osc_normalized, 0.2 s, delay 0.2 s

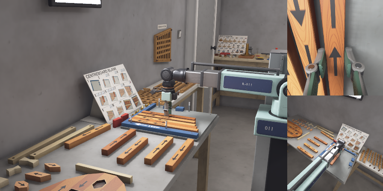R 28 -592 903, 0 0 -100, -100 1 0, 29. Base. Camera 1554 -31 1440, -88 -41 -26, -42 91 0

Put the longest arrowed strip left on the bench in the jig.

[0.008, -0.004, -0.004, 0.000, 0.000, 0.000, 0.61, 0.000, 0.000, 0.000]
